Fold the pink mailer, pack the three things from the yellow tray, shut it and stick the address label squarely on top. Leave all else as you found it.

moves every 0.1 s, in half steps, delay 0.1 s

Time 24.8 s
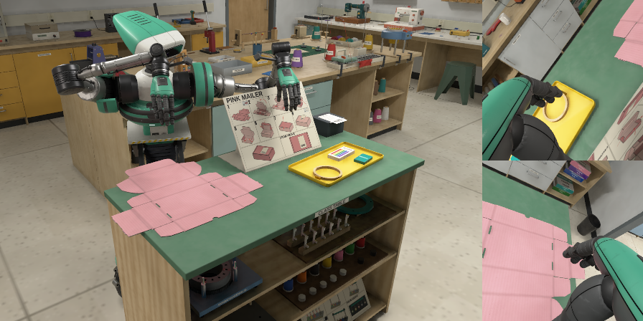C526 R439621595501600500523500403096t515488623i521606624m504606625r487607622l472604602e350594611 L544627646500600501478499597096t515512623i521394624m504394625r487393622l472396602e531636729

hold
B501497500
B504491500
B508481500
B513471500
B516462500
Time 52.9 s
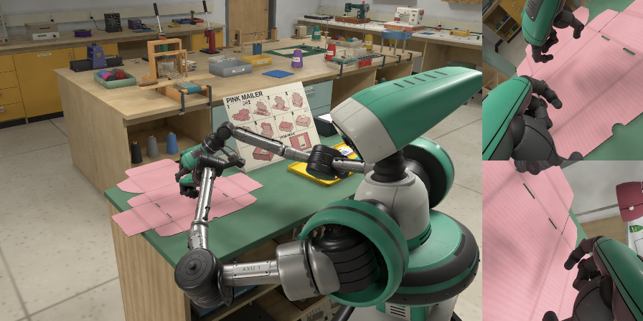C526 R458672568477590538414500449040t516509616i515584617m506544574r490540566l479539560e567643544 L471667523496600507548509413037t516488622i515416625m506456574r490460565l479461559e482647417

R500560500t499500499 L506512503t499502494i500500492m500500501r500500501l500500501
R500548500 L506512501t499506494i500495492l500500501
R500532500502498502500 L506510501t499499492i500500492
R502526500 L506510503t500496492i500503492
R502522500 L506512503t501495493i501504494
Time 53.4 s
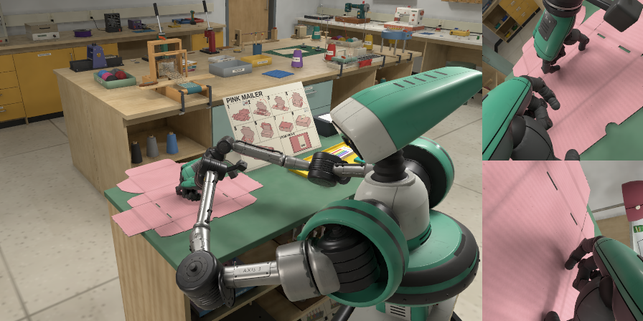C526 R457681568476589539414500448039t515509615i515584616m506543575r490540566l479539560e568647543 L472670524496600507548509413035t515488613i515420612m506456574r490460566l478461560e483649417

R502524502 L504512504t500497499i500502500r500500499
R500524502 L500510504t501492498i501507498m500500497r500500497l500500498
Rt502499501 Lt500499499i500501499m500500499r500500499l501500500
Ri502500501 Lt501496498i501504498m500500498r500500499l501500499
Rt503499501 Lt500503499i499497500m500500502r500500502l500500501
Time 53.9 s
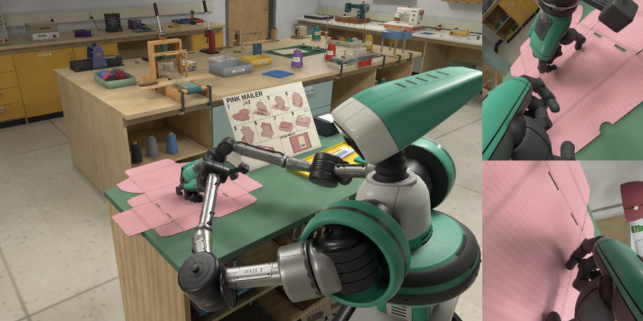C526 R458682568476589539414499449039t513510615i514584616m506543575r490540566l479539560e568648542 L473672524495600508548509413026t516481608i516425607m506456573r490460565l479461559e483650417

Li500498500
Ll500500501
Rt504499502i503501502
L495502505
hold
hold
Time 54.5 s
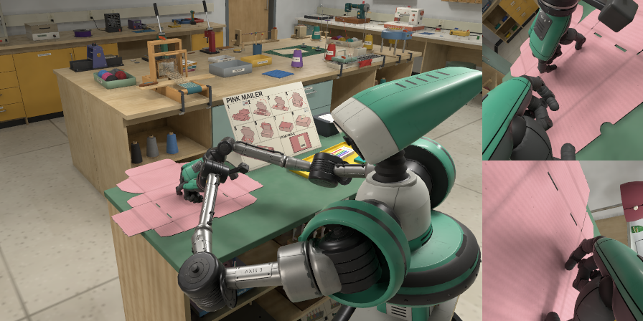C526 R457681568475589539414499448039t514509616i515583617m506543575r490540566l479539560e568648542 L473672524496600508548509413029t516484607i516423607m506456574r490460566l479461560e483650417

hold
R502530502t504500501 L496524504
R502532502i503502500 L495546507
R502536502498500496500 L495558507500500498500
R502538502i503502500 L495548505
R502542504i503502501 L496542504
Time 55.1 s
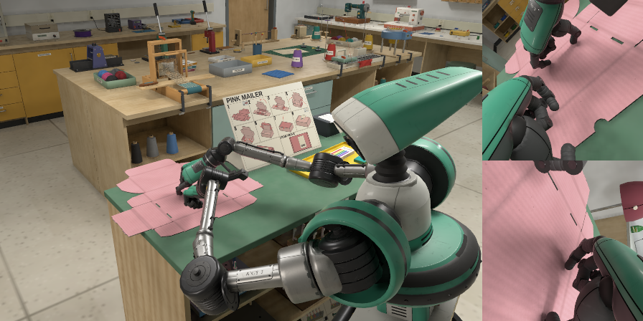C526 R458681568476589540414499449040t514509616i515584616m506544575r490540566l479539560e568648542 L473680525496600508548509413029t516484607i516423607m506456575r490460566l479461560e485653417

R502544504 L495534505
Rt506500501 L495526507
L493518507
L489512511
Rt507499502 L484512518
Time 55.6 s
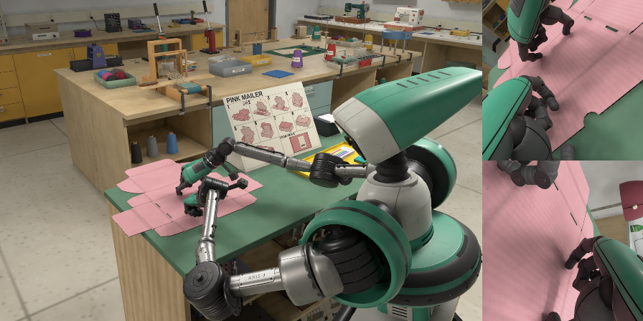C526 R458682568475588540414499449040t513509615i515585616m506543575r490540566l479539560e568648542 L473685525496600508548509413029t516484607i516423607m506456575r490460566l479461560e486655416

Rt508499502 L482512520
Ri503501502 L484512516
L486512514
Rt509499502 Lt500497499e498494502
L489510511
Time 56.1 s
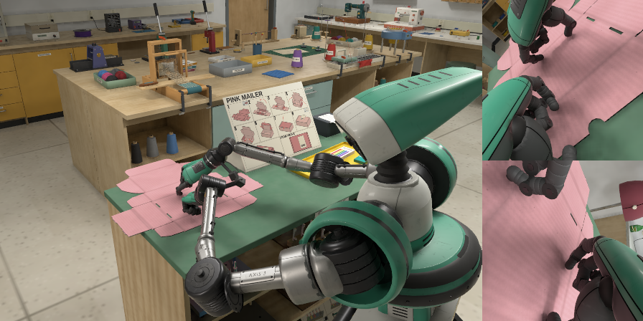C526 R458682568475588540414499449040t513509616i515584617m506543575r490540566l479539560e568648542 L471685527496600507548508413032t517487608i516423607m506456575r490460566l479461560e486654419

Rt510499501 L489504511
L489496511t499495498
R500544504t511499501 L491486509t499494498
L491478509504498502500
Ri503502501 L489476511t498493496
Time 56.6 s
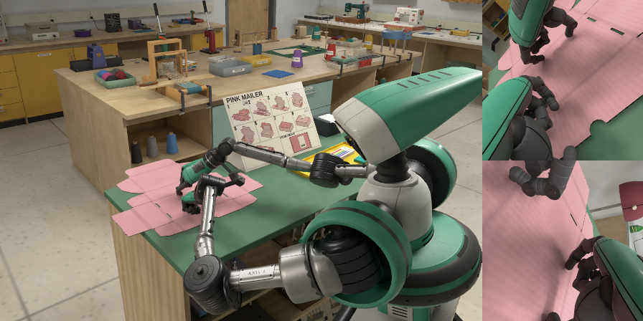C526 R458681568475588540414499449040t514509616i515584617m506544575r490540566l479539560e568648542 L471683527496600507548508413032t517486608i516423607m506456575r490460566l479461560e485653419

Rt511500501 L488476514506498503500t498493496
L488474516506498503500t498493496
Rt512500501 L486470520509496505500t498493495
L483468524509496505500t498493495
L477468529509496505500
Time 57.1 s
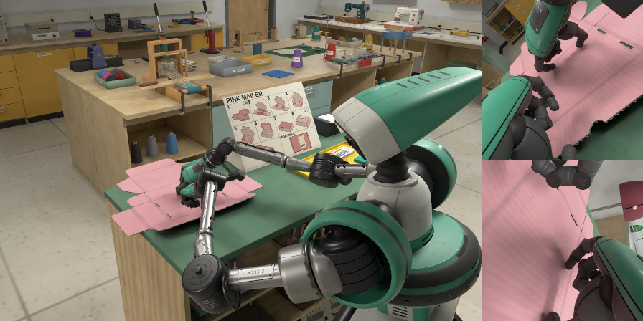C526 R457681568475588540414499449039t514509616i515585617m506544575r490540566l479539560e568648542 L470676528493599513550515415029t516484607i516423607m506456575r490460566l479461560e485651419

L472472534511496505500
L470474538511496505500
L468480540509494505500
Rt512500500 L465486542507494505500t501501499
L463492545504494504500t501502500
